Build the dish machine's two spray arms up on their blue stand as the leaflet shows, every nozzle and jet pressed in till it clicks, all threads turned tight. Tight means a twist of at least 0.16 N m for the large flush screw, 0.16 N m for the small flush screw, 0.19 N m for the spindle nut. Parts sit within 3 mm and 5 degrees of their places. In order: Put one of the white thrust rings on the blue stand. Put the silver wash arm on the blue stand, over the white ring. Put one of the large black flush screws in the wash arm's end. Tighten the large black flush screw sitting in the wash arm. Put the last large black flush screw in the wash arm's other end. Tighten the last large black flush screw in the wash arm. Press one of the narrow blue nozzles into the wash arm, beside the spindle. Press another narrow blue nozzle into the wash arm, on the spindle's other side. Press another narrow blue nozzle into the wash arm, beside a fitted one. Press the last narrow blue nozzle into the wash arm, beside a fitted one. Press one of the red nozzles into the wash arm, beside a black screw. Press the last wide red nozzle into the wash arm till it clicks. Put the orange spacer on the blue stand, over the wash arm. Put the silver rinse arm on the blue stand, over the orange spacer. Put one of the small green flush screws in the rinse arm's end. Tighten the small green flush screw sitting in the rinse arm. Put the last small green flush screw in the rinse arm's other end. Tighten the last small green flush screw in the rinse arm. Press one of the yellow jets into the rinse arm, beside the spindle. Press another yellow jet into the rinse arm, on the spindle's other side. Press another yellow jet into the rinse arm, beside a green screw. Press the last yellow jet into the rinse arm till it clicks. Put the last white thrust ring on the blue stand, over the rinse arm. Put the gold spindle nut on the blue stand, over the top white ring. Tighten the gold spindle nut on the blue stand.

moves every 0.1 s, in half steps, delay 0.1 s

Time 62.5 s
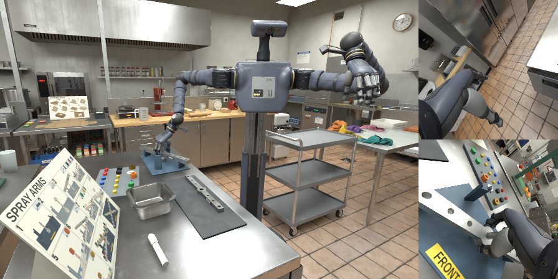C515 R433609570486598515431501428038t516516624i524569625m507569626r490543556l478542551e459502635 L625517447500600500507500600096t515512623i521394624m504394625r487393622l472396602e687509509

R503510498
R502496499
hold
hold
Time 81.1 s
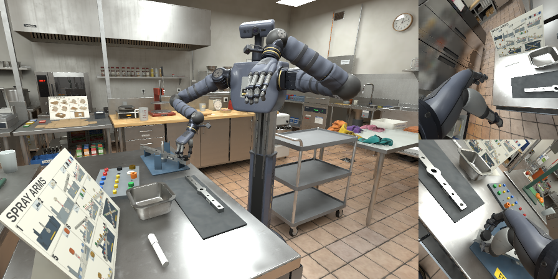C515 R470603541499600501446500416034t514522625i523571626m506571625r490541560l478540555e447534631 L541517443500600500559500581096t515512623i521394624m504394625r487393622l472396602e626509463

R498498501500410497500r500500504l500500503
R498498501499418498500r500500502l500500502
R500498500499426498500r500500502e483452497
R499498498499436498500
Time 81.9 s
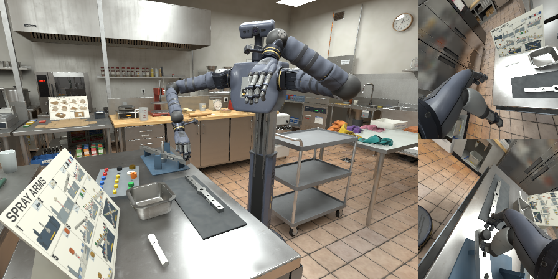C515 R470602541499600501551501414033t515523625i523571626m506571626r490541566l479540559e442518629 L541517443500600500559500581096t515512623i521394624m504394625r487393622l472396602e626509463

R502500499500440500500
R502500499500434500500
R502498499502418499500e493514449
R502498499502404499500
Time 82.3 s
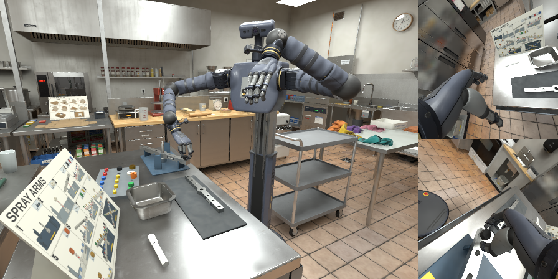C515 R470602541499600500589501454033t515523625i523571626m506571626r490540566l478539560e441520621 L541517443500600500559500581096t515512623i521394624m504394625r487393622l472396602e626509463

R500498497499400498500
R500500500500400500500e498510413
R500500500501402502500
R500500500501402502500
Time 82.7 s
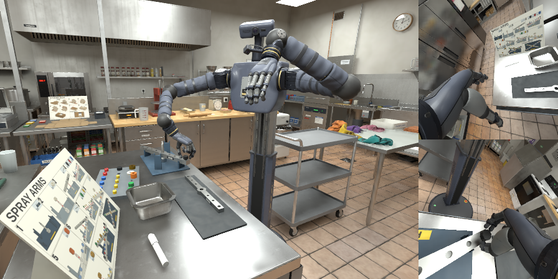C515 R470602540500600499598500518033t515523625i523571626m506571626r490540566l478539560e441523604 L541518443500600500559500581096t515512623i521394624m504394625r487393622l472396602e626509463

R501500502503400500500e510500417
R500500500503418500500
R497500500501458502500
hold
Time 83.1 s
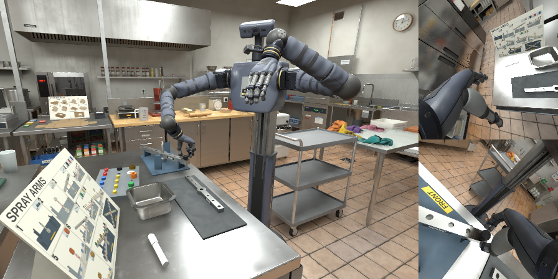C515 R470602540500600500574500567033t515523625i523571626m506571626r490540566l478539560e443523591 L541518443500600500559500581096t515512623i521394624m504394625r487393622l472396602e626509463

hold
hold
hold
R504498499t500504500i500496500m500496500
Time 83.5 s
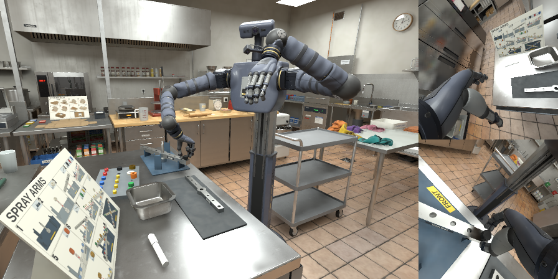C515 R470602541500600500574500567033t515523625i523571626m506571626r490540566l478539560e443523591 L541517443500600500559500581096t515512623i521394624m504394625r487393622l472396602e626509463

R504498499500502500500t500506500i500495500m500495500
R503498500500504500500i500494500m500495500
R501500502500506500500t500503499i500498499m500499499
R500500500500508500500t501512497i500494498m500495498r500500498l501501498
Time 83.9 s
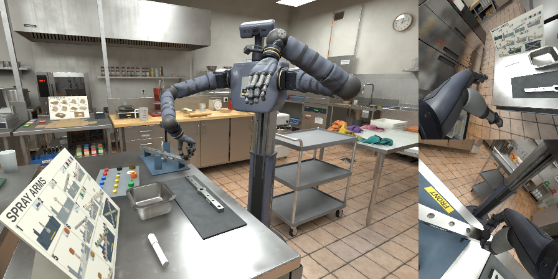C515 R471602541500600500576500565024t515527625i523566625m506566625r490540566l478539560e443523591 L541517443500600500559500581096t515512623i521394624m504394625r487393622l472396602e626509463

R500500500500516500500t501519494i499491497m500492497r500500497
R500500500500546500500t502522493i499489497m500490497l501501497
R501500502500578500500t503521493i498489497r500500497l501500497e490496563
R501500502498594501500t503517495i498490498m500493498r500500497
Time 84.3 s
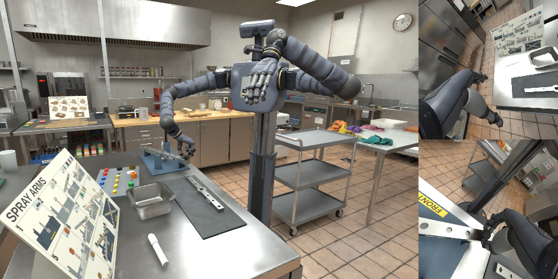C515 R470602540500600501593500536020t515530624i524565625m506564624r490540563l479540557e442523599 L541518443500600500559500581096t515512623i521394624m504394625r487393622l472396602e626508463

R501500502498598501500t502514496i499493498m500495498l500500498
R501500502500598500500i499492498r500500497l500500498
R500500500500596500500l500500498e500482580
R502500499498596501500t503514496i499493498r500501497l500501498
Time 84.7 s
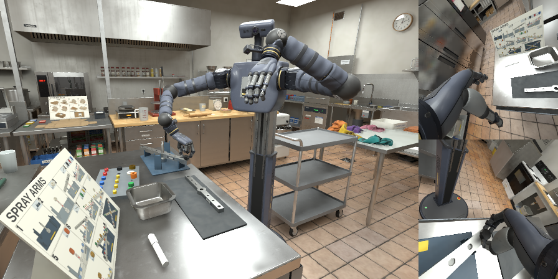C515 R470602541499600501593501464020t514529624i524565625m506564624r490540560l479540554e441521616 L541517443500600500559500581096t515512623i521394624m504394625r487393622l472396602e626509463

R502500499498594501500t503513497i499494499m500496499l500501498
R501500502497580500500t503512497r500501498l500501498
R502500499497566500500m500497499r500501498
R502500499498560501500t503510498i498495499l500501499
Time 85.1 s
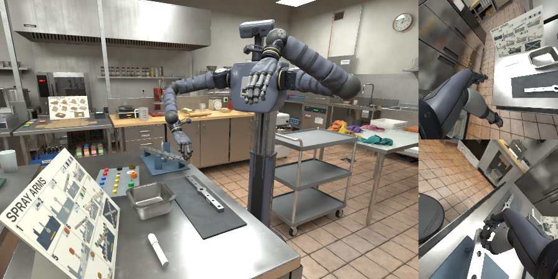C515 R470602540500600501555501417020t515529624i524565625m506564625r490541557l478541552e441518628 L541517443500600500559500581096t515512623i521394624m504394625r487393622l472396602e626509463

R503500498500558500500t503509498i499496499m500498499r499501499e512516531
R504500499500558500500t503508498r499502499e518534533
R503500500500558500500t503508498i499497499m500499500e522544531
R502500499498564501500t504508498i499498499r500501500e526552526
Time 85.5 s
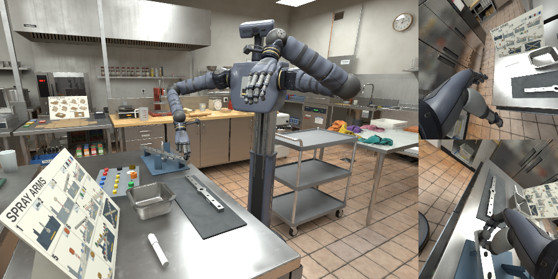C515 R470602541500600501509501400021t514528624i524565625m506564625r490543556l478542551e445523635 L540517443500600500559500581096t515512623i521394624m504394625r487393622l472396602e626509463

R500500497500574503500e527560518
R500500497500584503500t504509498i500497499m500498499
R500500497498592501500t504510498i500495499
R500500497498596501500t504511497m500497498
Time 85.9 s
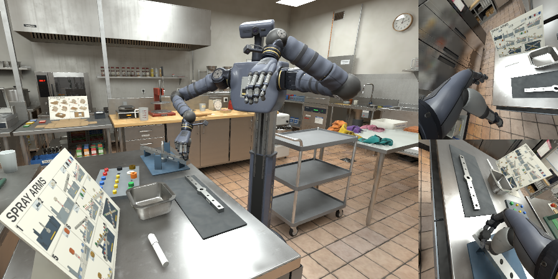C515 R470602541500600500448500415021t515528624i524565625m506564625r490543556l478542551e450536636 L541517443500600500559500581096t515512623i521394624m504394625r487393622l472396602e626508463

R500500497501598502500t504512497i499494499
R500500497501598502500m500496499e534586430
R500500497501598502500e533574418
R500500497503590500500
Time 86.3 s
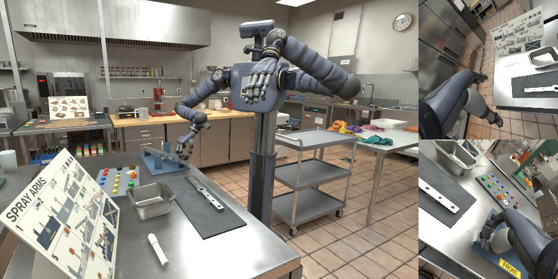C515 R470602541500600499407500463021t515528624i524565626m506564624r490543556l478542551e457553623 L541517444500600500559500581096t515512623i521394624m504394625r487393622l472396602e626509463

R500500497503554500500
Rt503511498m500497499
Rt504510498i499495499
Rt504509498i499496499m500498499
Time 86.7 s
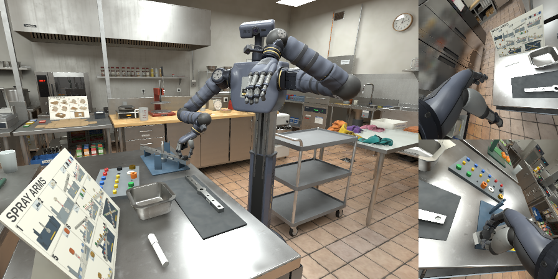C515 R470602541500600499401500486021t515528625i524565626m506564625r490543556l478542551e461558618 L541517443500600500559500581096t515512623i521394624m504394625r487393622l472396602e626509463

Rt503506498i499497499
Rt500502500i500499500m500499500
R499500498501498502500t500499500i500501500m500501500
R499500498501494502500t500498500i500502500m500502500
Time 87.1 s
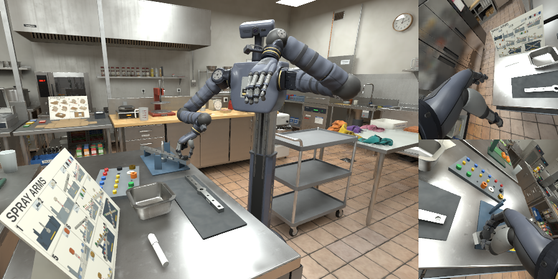C515 R470602540499600499401499485024t515526625i524566626m506565625r490543556l478542551e461558617 L541517443500600500559500581096t515512623i521394624m504394625r487393622l472396602e626509463

R500500500502482499500t500497500i500504500m500504500
R500500500502448499500t501496500i500505500m500505500e470458538
R500500500500418500500t500497500m500505500r500498504l500498504
R500500503500406500500r500499504l500499503
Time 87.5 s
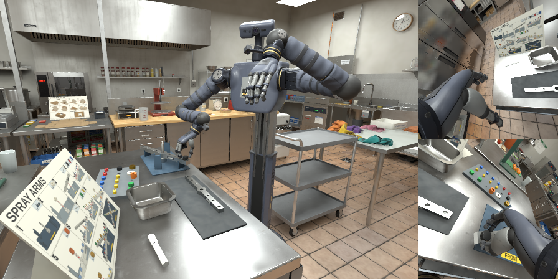C515 R470602540499600500413500452032t515523625i524570626m506569625r490542557l478541552e455550625 L541518443500600500559500581096t515512623i521394624m504394625r487393622l472396602e626509463

R501500502500402500500r500498507l501498506
R501500502502402499500
R501500502502404499500r500499505l501499504e473420538
R500500500499412498500r500500502
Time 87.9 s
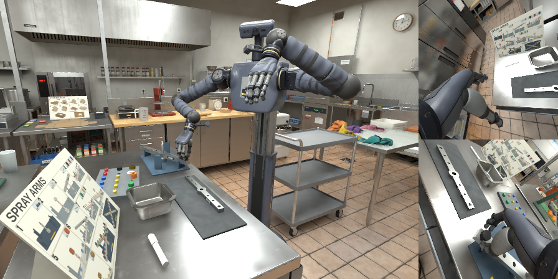C515 R470602540499600501475501403033t515523625i524571626m506571625r490540565l479539558e449534635 L541517443500600500559500581096t515512623i521394624m504394625r487393622l472396602e626509463

R500500500499422498500r500500502l500500502
R500500500499428498500
R498498501499434498500e481462484
R497498500499438498500
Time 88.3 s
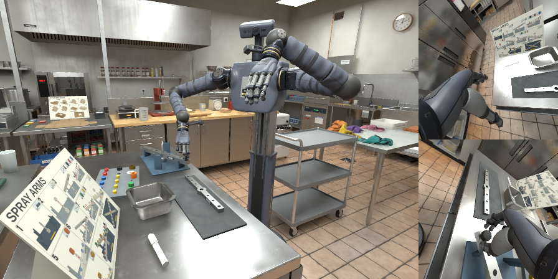C515 R470602541499600500527501404033t515522625i524571626m506571625r490540566l479539560e445524635 L541517443500600500559500581096t515512623i521394624m504394625r487393622l472396602e626509463

R497500500500438500500
R500500500500438500500
R502500499502436499500
R502500499502430499500
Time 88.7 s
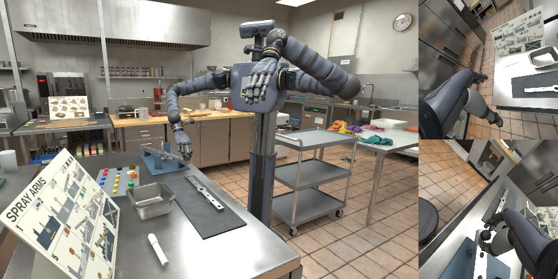C515 R470602540499600501563501423033t515522625i524571626m506571625r490540566l479539560e443523629 L541517443500600500559500581096t515512623i521394624m504394625r487393622l472396602e626509463

R502498499500416500500
R500500500500406500500
R500500500502404499500
R500500500502402499500e498512416
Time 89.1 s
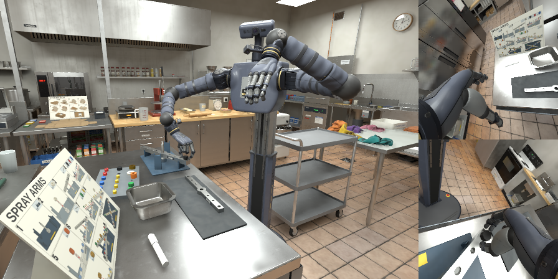C515 R470602541500600500598500479033t515522625i524571626m506571625r490540566l479539560e442528615 L541517443500600500559500581096t515512623i521394624m504394625r487393622l472396602e626509463

R500500500500402500500
R500500500501402502500
R501500502501402502500e508502417
R498500501501418502500
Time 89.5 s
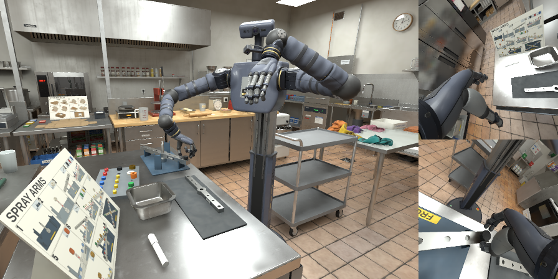C515 R471602541501600499586500550033t515522625i524571626m506571625r490540566l479539560e444529598 L541517443500600500559500581096t515512623i521394624m504394625r487393622l472396602e626509463

R497500500501456502500
hold
hold
R500500503501500502500
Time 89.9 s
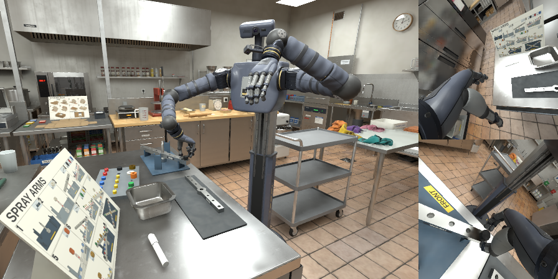C515 R471602540500600500575500566033t515522625i524571626m506571625r490540566l479539560e444529594 L541517443500600500559500581096t515512623i521394624m504394625r487393622l472396602e626509463

hold
Rt500506500i500494500m500496501
R500500500500502500500
R501500502500504500500t500506500i500494500m500496501
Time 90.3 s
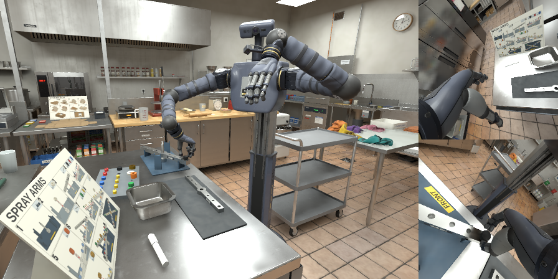C515 R470602540500600500576500565025t515527625i524566626m506568626r490540566l479539560e444529594 L541518443500600500559500581096t515512623i521394624m504394625r487393622l472396602e626509463

R500502503500504500500t500502499i500498499m500499499
R500500503500506500500t501508498i500496499m500497499r500500499l500500499
R500500500500508500500t501510497i499495498m500496498r500500497l501500497
R500500500500522500500t501509498m500497499
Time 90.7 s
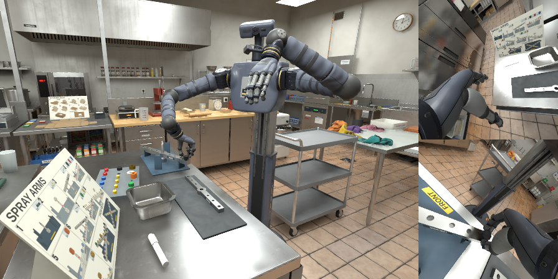C515 R470602541500600500579500561022t515529624i524565625m506566625r490540564l479539558e444529595 L541517443500600500559500581096t515512623i521394624m504394625r487393622l472396602e626509463

R500500500500558500500t501510498i499495499m500497499r500500497
R502500499500586500500t502511497i499494498m500496498r500500497l501500497e492496569
R503500500498594501500t502512496i499493498m500495498
R503500500498594501500t502512497r500500497
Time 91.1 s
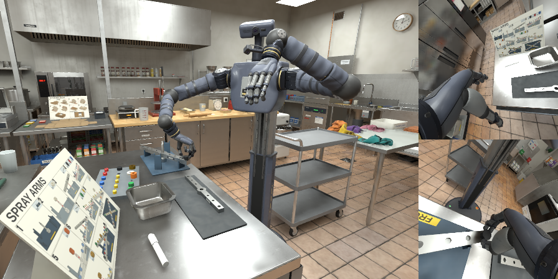C515 R470603541499600501599501511021t515529624i524564625m506565624r490540561l479539555e443528607 L540517443500600500559500581096t515512623i521394624m504394625r487393622l472396602e626509463

R502500499497596500500t502514497r500501497l500500498e500484583
R500500497497596500500t503516496i499492498m499494498l500500498
R500500497500596500500t503518495m499493498r500501497
R502500499499592498500l500501498
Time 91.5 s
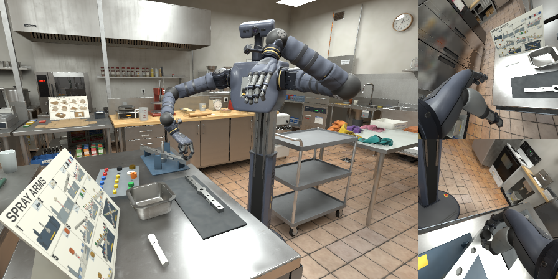C515 R470603540499600501576501435020t515529624i524564625m506565624r490541558l479539553e442525624 L541517443500600500559500581096t515512623i521394624m504394625r487393622l472396602e626508463

R500500500497580500500t503516495m500494498r500501498
R500500500498570501500t503514496i499493498m500495498
R502500499500566500500t502511497i499494499m500497499r499501499l500501499e512508535
R502500499499566498500t502508498i499496499m500498499r499501499e521530537
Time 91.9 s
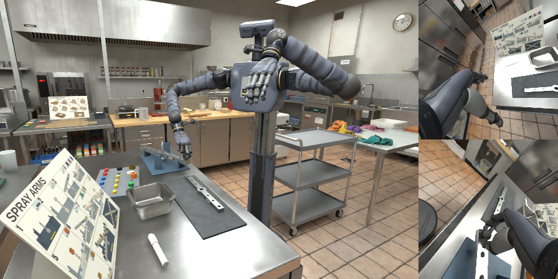C515 R470603541499600501539501408020t515529624i524564625m506565625r490542556l479540551e444523633 L541517443500600500559500581096t515512623i521394624m504394625r487393622l472396602e626509463

R502500499500566500500t502509498m500497499l500501500e527546532
R500500500500570500500t503510498i499495499l500501500
R500500500500578500500t503511498r500501500e528552512
R499500498500582503500
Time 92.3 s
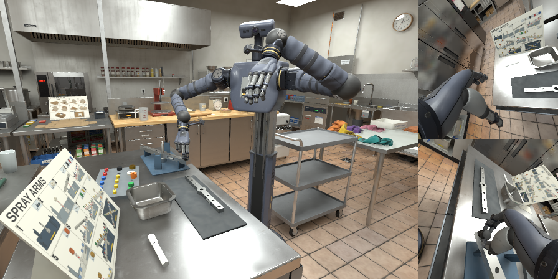C515 R470603541501600500487500401021t515529624i524564626m506565625r490542556l478542551e450533639 L541517443500600500559500581096t515512623i521394624m504394625r487393622l472396602e626508463

R499500498500590503500
R499500498501596502500t502509498
R497502500500598500500t502507498i499496499m500497499
R497502500501598502500t502506498m500498499e545588435
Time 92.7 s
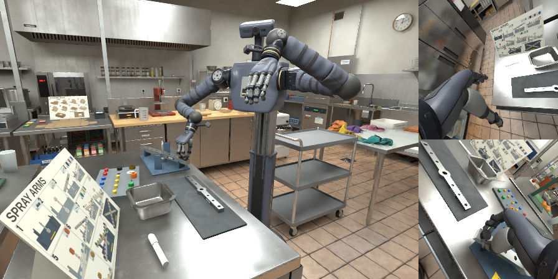C515 R470602540500600499427500432021t515528625i524564626m506565625r490543556l478542551e458550633 L541517443500600500559500581096t515512623i521394624m504394625r487393622l472396602e626508463

R498502501503598500500i499497499r500500501l501499501
R498502501503588500500t502506499m500499500r500499502l501499502
R500502503503554500500t502509498i499496499m500498500
Rt502512497i499495498m500497499r499500500l500501500
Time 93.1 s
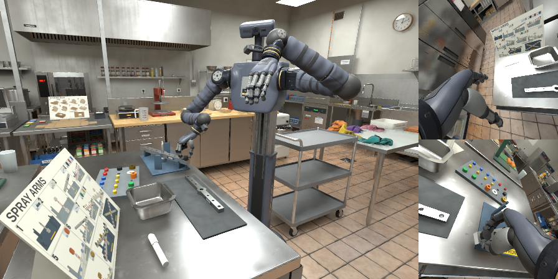C515 R470603540500600499401500485022t515528624i524564626m506565625r490542558l479541553e468564621 L541518443500600500559500581096t515512623i521394624m504394625r487393622l472396602e626508463

Rr500501499l500501499
Rt502511497r500501498
Rl500500499
R500500500t502512497i499494499m500496499
